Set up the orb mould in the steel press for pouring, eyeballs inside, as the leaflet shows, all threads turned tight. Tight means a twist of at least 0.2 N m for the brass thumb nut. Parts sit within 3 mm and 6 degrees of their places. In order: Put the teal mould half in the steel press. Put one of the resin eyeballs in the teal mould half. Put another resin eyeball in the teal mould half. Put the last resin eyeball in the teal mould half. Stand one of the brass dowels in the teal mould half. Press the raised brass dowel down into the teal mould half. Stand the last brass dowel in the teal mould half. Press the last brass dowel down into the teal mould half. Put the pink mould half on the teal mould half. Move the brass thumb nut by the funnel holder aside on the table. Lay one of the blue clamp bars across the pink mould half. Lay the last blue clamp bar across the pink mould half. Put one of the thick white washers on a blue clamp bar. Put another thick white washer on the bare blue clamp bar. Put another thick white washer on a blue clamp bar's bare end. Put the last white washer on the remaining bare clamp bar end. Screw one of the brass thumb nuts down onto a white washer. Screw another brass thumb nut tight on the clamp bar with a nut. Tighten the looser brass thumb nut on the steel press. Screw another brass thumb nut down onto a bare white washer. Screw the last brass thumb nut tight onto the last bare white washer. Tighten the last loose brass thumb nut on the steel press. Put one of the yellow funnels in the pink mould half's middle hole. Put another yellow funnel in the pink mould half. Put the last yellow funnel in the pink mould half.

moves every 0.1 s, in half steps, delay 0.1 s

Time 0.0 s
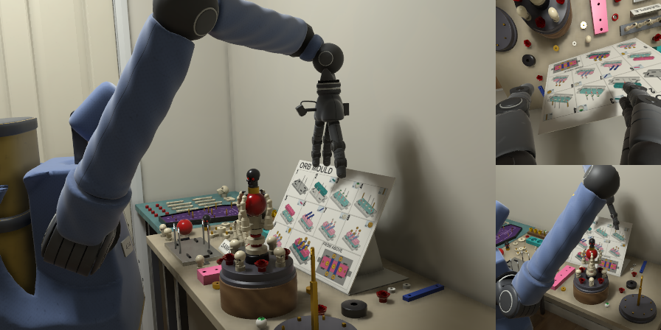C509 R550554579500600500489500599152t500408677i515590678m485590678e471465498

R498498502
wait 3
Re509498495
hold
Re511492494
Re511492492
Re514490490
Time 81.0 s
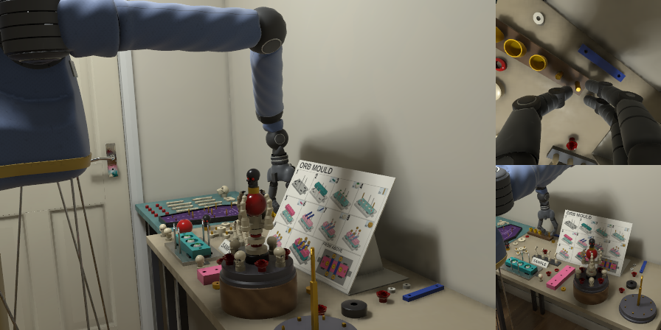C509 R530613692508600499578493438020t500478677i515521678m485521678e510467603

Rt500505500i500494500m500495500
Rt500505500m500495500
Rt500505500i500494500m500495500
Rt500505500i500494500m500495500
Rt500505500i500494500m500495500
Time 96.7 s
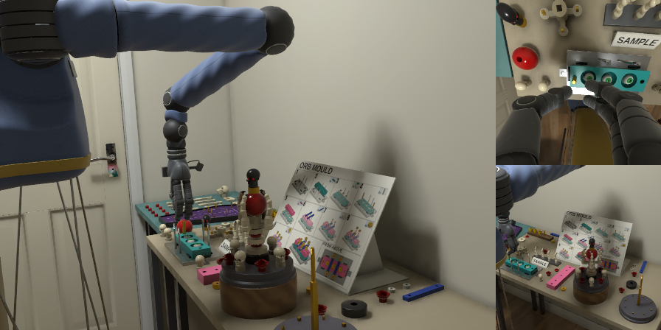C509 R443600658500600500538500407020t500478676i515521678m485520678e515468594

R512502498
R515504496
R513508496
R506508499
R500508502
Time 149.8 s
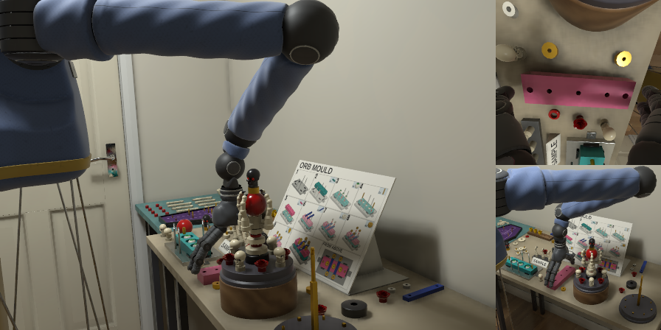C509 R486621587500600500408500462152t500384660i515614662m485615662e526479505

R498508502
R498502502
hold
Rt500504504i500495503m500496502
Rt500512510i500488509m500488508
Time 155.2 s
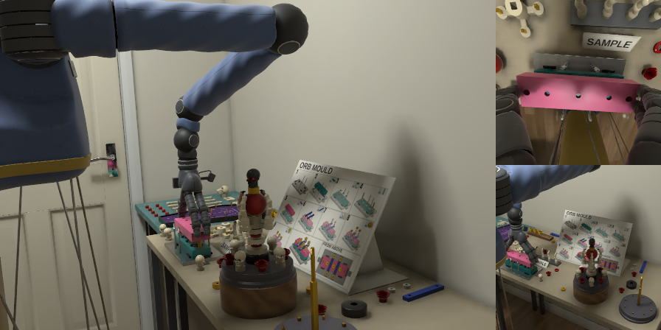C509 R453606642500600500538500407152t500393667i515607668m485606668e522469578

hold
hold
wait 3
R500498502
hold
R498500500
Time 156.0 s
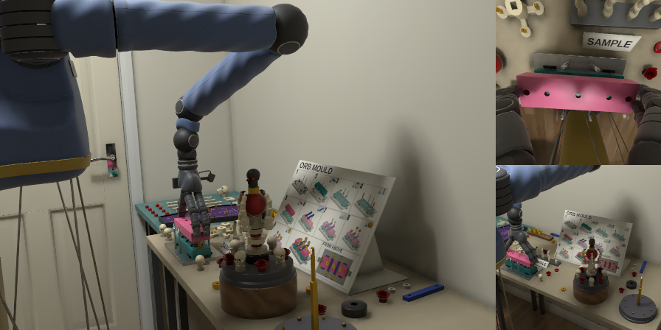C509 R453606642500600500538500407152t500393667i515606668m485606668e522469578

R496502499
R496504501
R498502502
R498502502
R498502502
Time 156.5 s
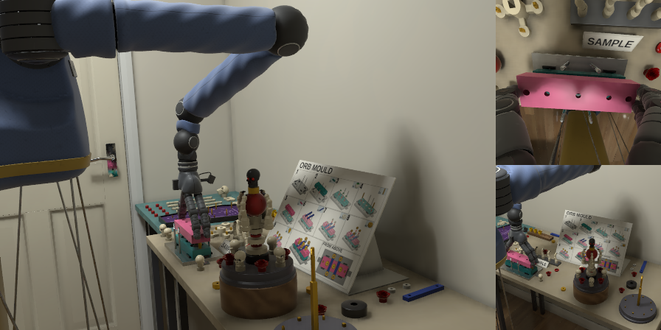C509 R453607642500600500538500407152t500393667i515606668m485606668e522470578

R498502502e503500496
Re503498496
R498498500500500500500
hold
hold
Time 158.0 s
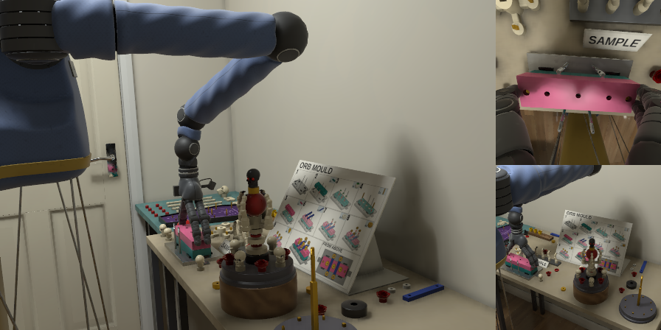C509 R453612642500600500538500407152t500393667i515606668m485606668e521474579

hold
R498500500t500518508i500484507m500487506
Rt500501500i500500501m500500501
Rt500499499i500501499m500502499
Rt500498498i500503498m500503498
Rt500497498i500503497m500503497
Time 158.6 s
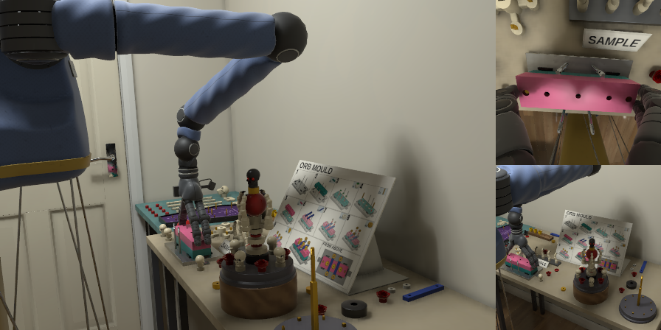C509 R453612642500600499538499407152t500391665i515608667m485608667e521474579

Rt500492493i500507494m500508494
Ri500506496m500506496
Rt500496496
hold
hold
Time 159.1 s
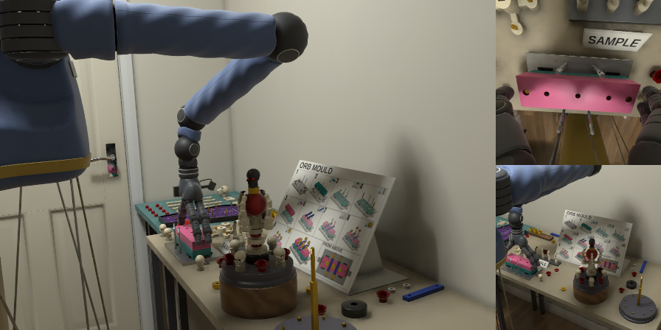C509 R453612642500600500538500407152t500384659i515616662m485615662e521474578

R498492502i500499500
R498484502
R498472502
R498458500
R498450502e503460494
R496448501
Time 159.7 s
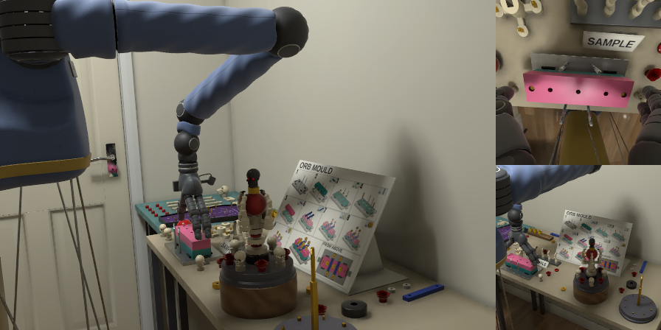C509 R453606642500600500538500407152t500384659i515614663m485615662e522467578

R496454501
R498466502
R498480502
R498490502
hold
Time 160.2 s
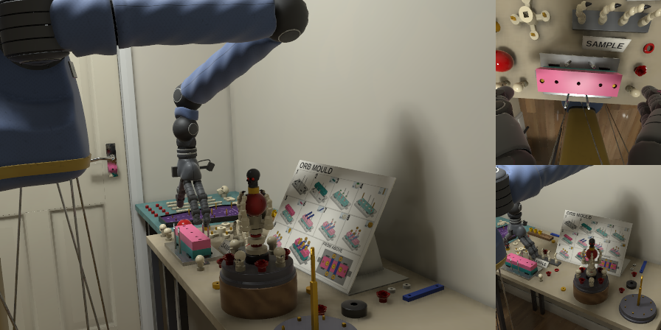C509 R453597642500600500538500407152t500384659i515614663m485615662e522462577

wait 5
Rt500501501i500500501m500499501
Rt500507506i500494504m500493505
Rt500515512i500485510m500484511
Rt500522515i500479514m500479514
Rt500519513i500482512m500481512
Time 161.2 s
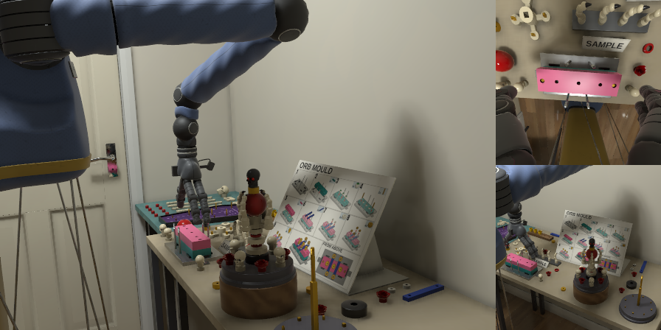C509 R453597642500600500538500407152t500390664i515609666m485610666e522461577

hold
Rt500505503
hold
hold
R498484500500504500500t500508500i500491500m500491500
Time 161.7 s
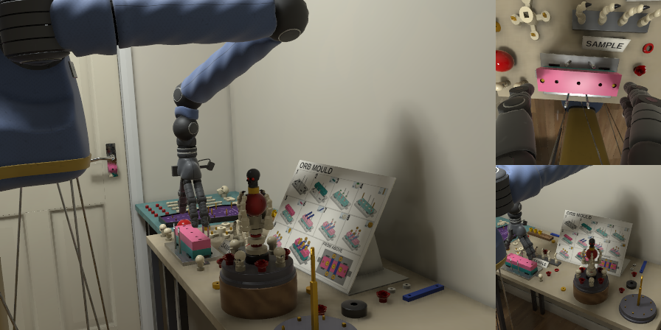C509 R453597642500600500538500407152t500408677i515591678m485591678e522461577

R498468500500510500500t500511500i500487500m500488500
R502440502500524500500t500511500m500489500
R503414505500538500500t500509499i500490499m500489499e499440482
R507396507498546500500t500507500i500489500m500489500e500424476
R513388510498550500500t500506500i500488500m500489500e499422469
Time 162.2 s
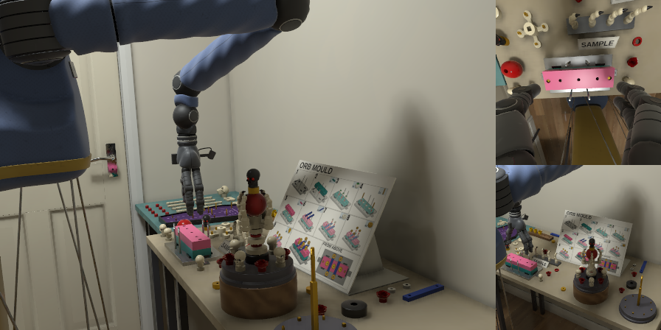C509 R454585642500600501522501402134t500421677i515577678m485577678e522453574

R520390513498552500500t500506500i500488500m500488500e497426465
R530394517498552500500t500507500i500488500m500488500e496428463
R539406522500550500500t500507500i500488500m500488500
R547420525500546500500t500508500i500488500m500488500e495450465
R554442531498542502500t500508500i500488500m500488500e487438480
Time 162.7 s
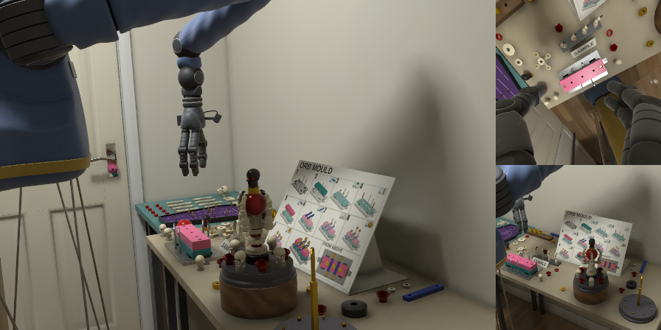C509 R461558646500600501475501403106t500431677i515559678m485559678e521433566

R565460536498542500500t500509500i500488500m500488500e485444490
R573490540498542500500t500509500i500488500m500488500e497484493
R575520540500542500500t500510500i500488500m500488500e509524497
R577548538500546498500t500510500i500488500m500488500e513548506
R575564538500550498500t500509500i500488500m500488500e514562512
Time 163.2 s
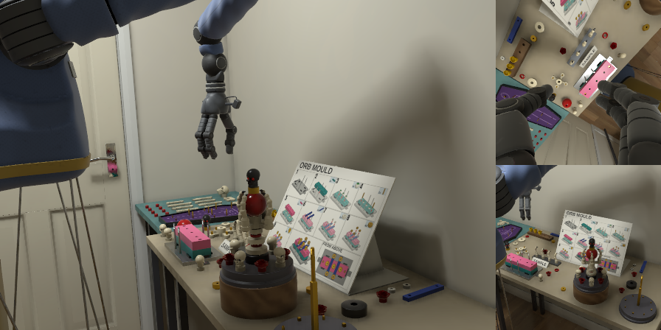C509 R478551655499600500440499420076t500444677i515542678m485542678e519426564

R569576537500552498500t500511500i500488500m500488500e513570518
R565582536500552498500t500512500i500495500m500495500
R564586534500552498500t500512500i500495500m500495500
R564588534501548496500t500513500i500497500m500497500
R564588534501532496500i500499500m500499500
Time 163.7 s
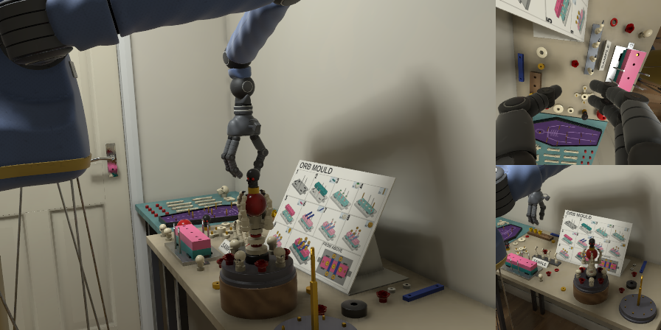C509 R500573665499600499408499461044t500462677i515528678m485528678e523447570

R565586534502516498500t500509497i500492498m500492498e500564526
R569582537t500504500i500499500m500499500
R571578537t500509497i500494498m500494498e495570530
R573574538t500518494i500488496m500488496
R569570535t500500501i500502501m500502501
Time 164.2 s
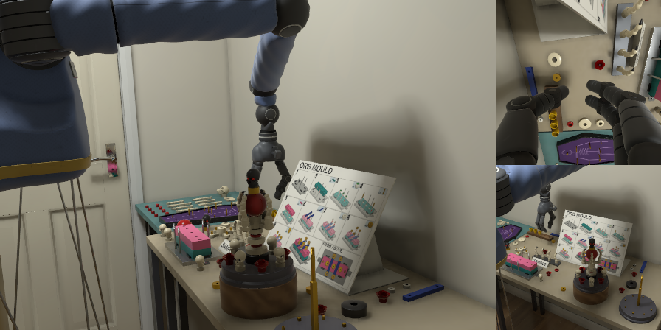C509 R517593674499600499404498472029t500472676i515524677m485524677e522460576

R556560529
R537552522t500490504i500509503
R518540513
R505528505
R498512502m500501500
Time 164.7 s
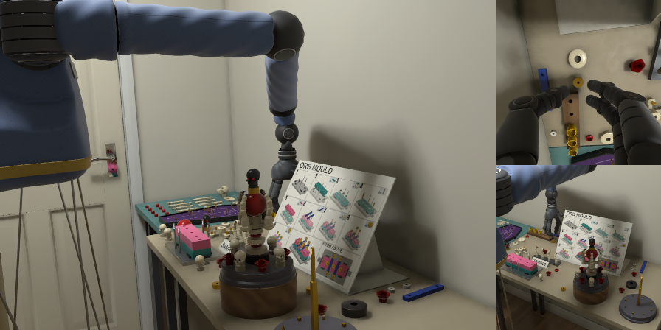C509 R531609680499600500404499471030t500473677i515525678m485525678e519473585

hold
R496498501500500498500
hold
hold
hold
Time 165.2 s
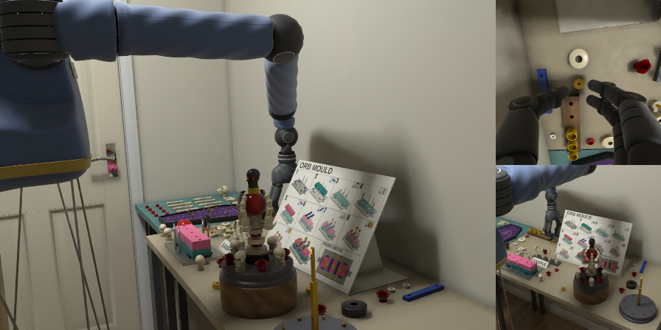C509 R531610680500600500404500471031t500473677i515526678m485526678e519474585

hold
R498506500
R498516500
R498530500
R498538502
R496538499
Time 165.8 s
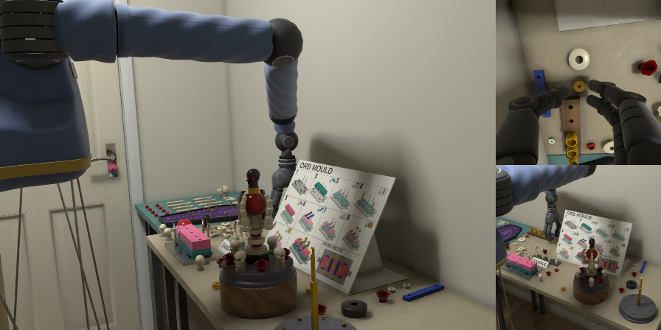C509 R531615680500600500404500471031t500473677i515526678m485526678e519476585

R498528500
R498516500
R496510499
hold
R498500502
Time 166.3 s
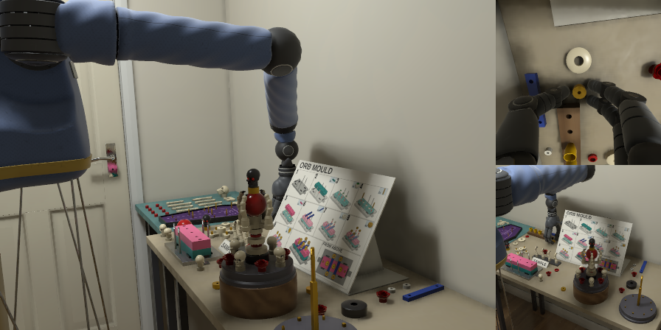C509 R531621680500600500404500471031t500473677i515526678m485526678e518481586

hold
Rt500505500i500495500m500495500
hold
Ri500495500m500495500
Rt500505500i500495500m500494500
Rt500505500i500495500m500495500
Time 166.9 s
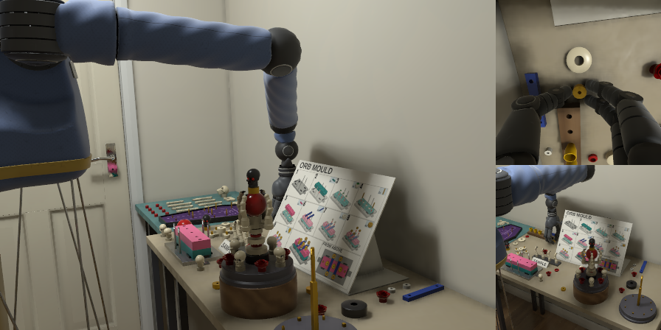C509 R531621680500600500404500471020t500478676i515521678m485521678e518482586

Ri500495500m500495500
Rt500499500i500495500m500494500
Rt500503499i500498499m500497499
Rt500508497i500496498m500495498
Rt500513495i500494497m500493497
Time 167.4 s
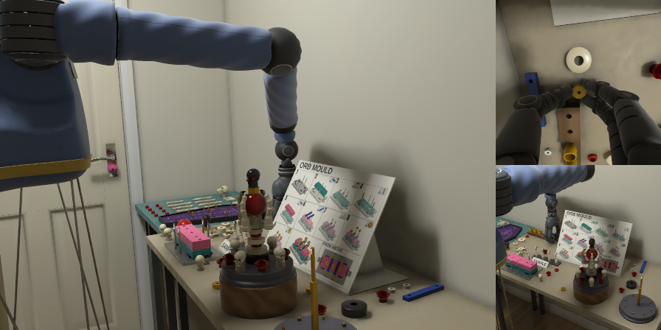C509 R531621680500600500404500471015t500479677i515517678m485516679e518482586

Rt500513495i500493497m500492496
Ri500492497m500491497
hold
Rt500511496m500491497
hold
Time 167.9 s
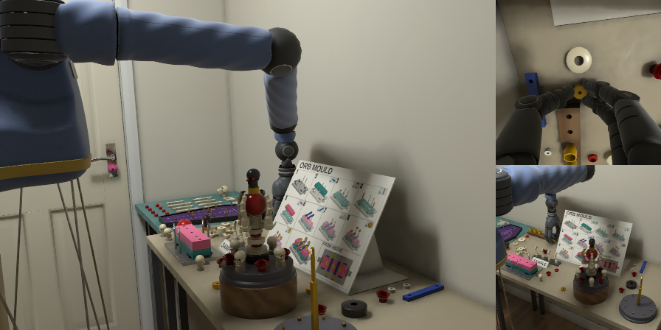C509 R531621680500600500404500471013t500482676i515517678m485517678e518482586

R498492500
R498482500
R493470503
R486462510
R475464516
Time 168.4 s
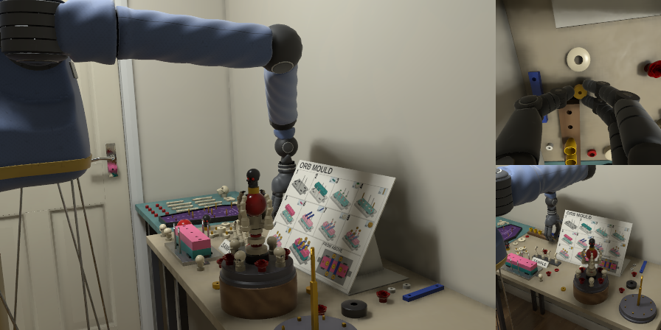C509 R530617681500600500404500471013t500482676i515517678m485517678e518479586

R466470525
R453486531
R444500538
R437512543e476516549
R436518545
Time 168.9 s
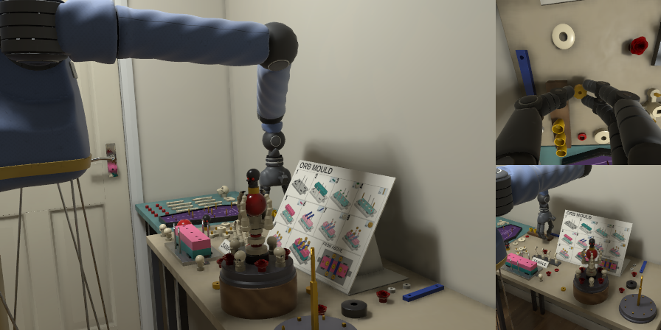C509 R518614689500600500404500471013t500482676i515517678m485517678e515478593

R439522541
R453524529
R471520518
R489516508
R496512501
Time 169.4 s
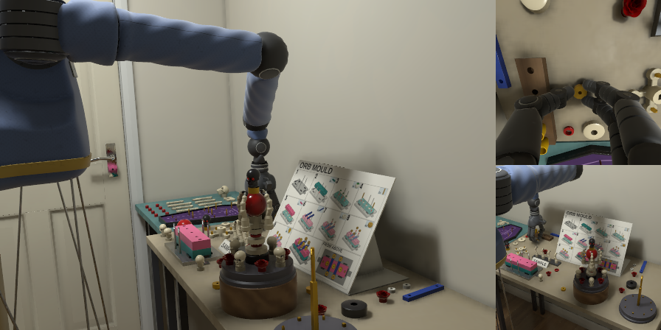C509 R508620696500600500404500471013t500482676i515517678m485517678e511483600

hold
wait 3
R498498502t500508497i500494498m500493497
Rt500503499i500498499m500498499
Rt500499500i500501500m500501500
Rt500498500i500502500m500502500
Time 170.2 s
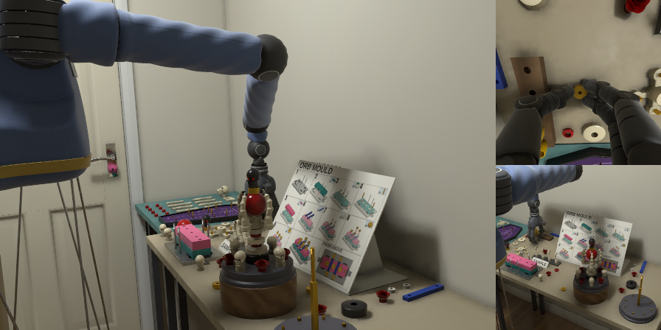C509 R508621696500600500404500471013t500481676i515517678m485517678e510484600

Rt500497500i500503500m500503500
Rt500496500i500504500m500504500
Rt500493500i500508500m500508500
Rt500495500i500506500m500506500
hold
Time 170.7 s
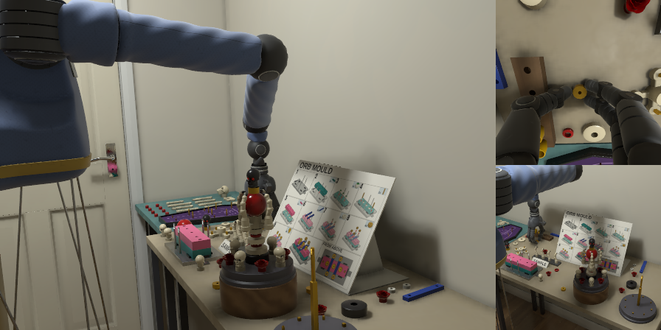C509 R508621696500600500404500471023t500476676i515522678m485522678e510484600

hold
hold
hold
R498486500
R498474500t500495500i500504500m500504500
R504468501500508500500t500487500i500513500m500513500
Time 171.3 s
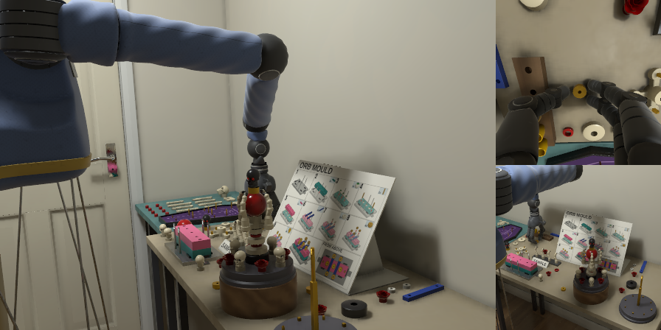C509 R508620696500600500404500471030t500473676i515526678m485526678e511484600

R512468500502518500500t500481500i500519500m500519500
R537472498504542501500
R562478493504564499500t500491500
R584478491507584497500e516520464
R594478492509594497500m500501500e515522468
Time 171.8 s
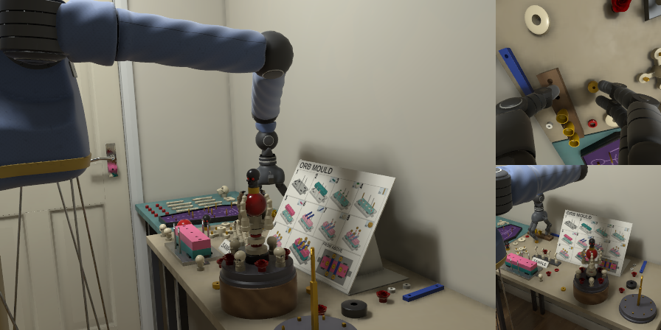C509 R518613695501600503400501507068t500454676i515544678m485544678e514483595

R597482491507596495500e508526473
R588486491507592495500e504528486
R574492495505578493500
R557502497503562492500
R536506500501540494500
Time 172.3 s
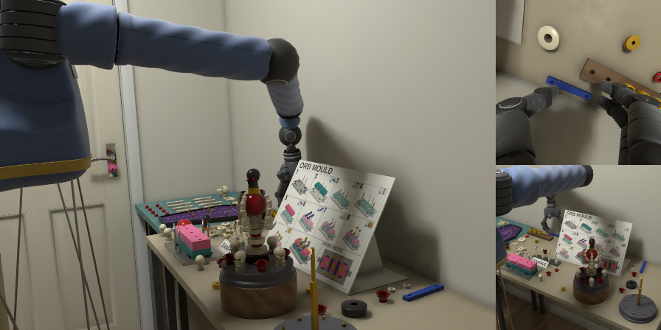C509 R541610693509599505436501577069t500454676i515545678m485545678e516488588

R520508501501522496500
R506504501500510498500
hold
R496498499
hold
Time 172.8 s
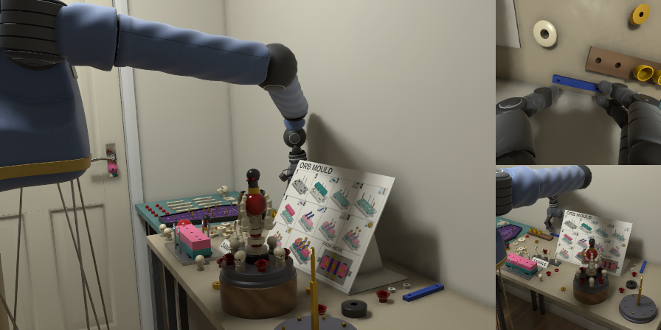C509 R546611693511599504449502586069t500454676i515545678m485545678e515491589

hold
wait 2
R498504500
R496512499
R496524501
R496528501500498500500
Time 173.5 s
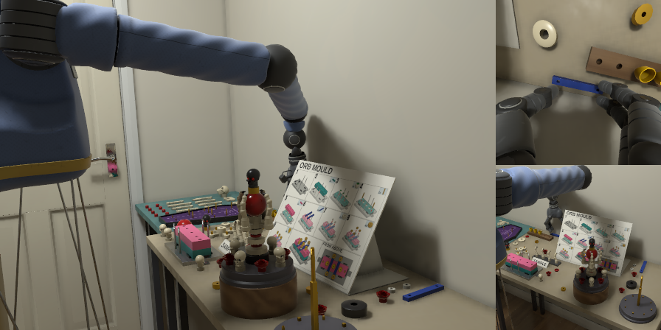C509 R546614693511599504448502586069t500454676i515545678m485545678e515493589

R498526502
R498520500
R496514499
R498508500
R498508500
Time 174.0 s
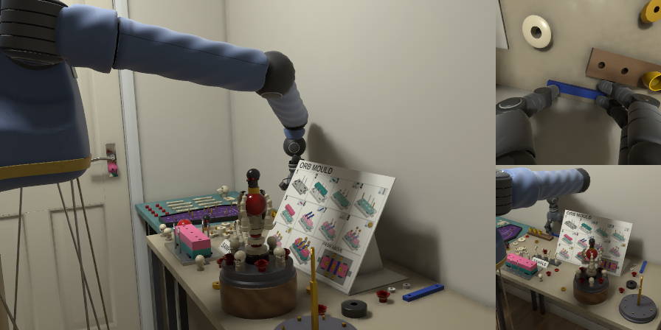C509 R546619693511599505448502585069t500454676i515545678m485545678e514496590

hold
hold
R499508494
R502508488t500500501m500501501
R507508483
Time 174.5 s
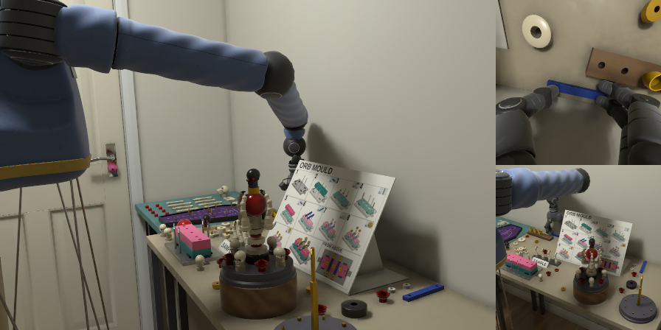C509 R546619693511599505448502585069t500454676i515545678m485545678e514496590

R510508477
R508508477498502500500
R510510475t500497500m500498500
R510510475m500497500
R510508473t500499500m500497501
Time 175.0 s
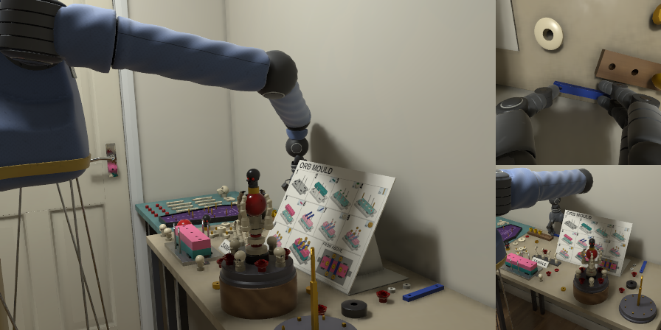C509 R548619689511599505448501585070t500454677i515545678m485547678e516496585

R510508475m500497501
R507506481498498500500t500501500e502498500
Rm500497501
R503506492496500497500
hold
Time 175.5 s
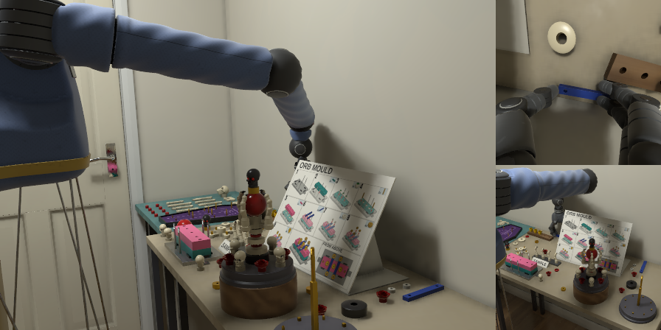C509 R549619685510599507447500585070t500453677i515545678m485545678e518495581

Rm500497501
Rm500496501
hold
hold
R498500498m500495501
R498494498t500496500i500505500m500500501
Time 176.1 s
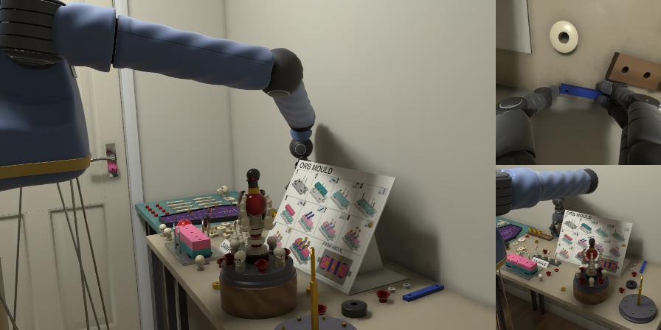C509 R550619684511599507447500585070t500453677i515545678m485547678e518495580

R498488500t500487500i500513500m500511501
R497482504t500479500i500521500m500524500
R496482510t500475500i500525500m500529499
R494488513498502500500t500481500i500519500m500520499
R494492515m500510499
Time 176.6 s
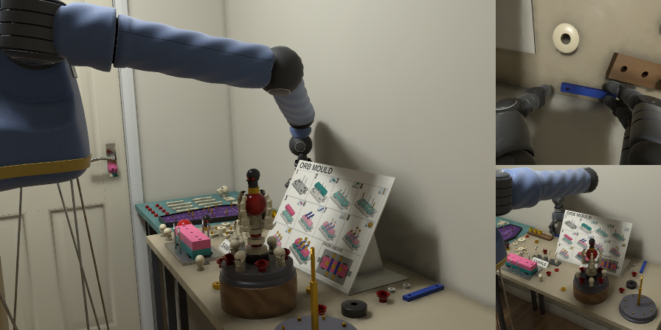C509 R550617684511599505447502585107t500434677i515564678m485565679e518494581

R493496517500502502500
R493498519499504504500
R494496523
R501502504500500500500 B500500500
B500500500
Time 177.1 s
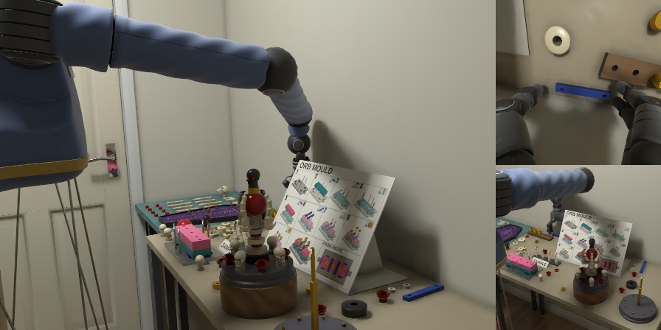C509 R548616686510599504449501586128t500424677i515574678m485574678e516495586

R504506499
hold
hold
R500500500
R492500499
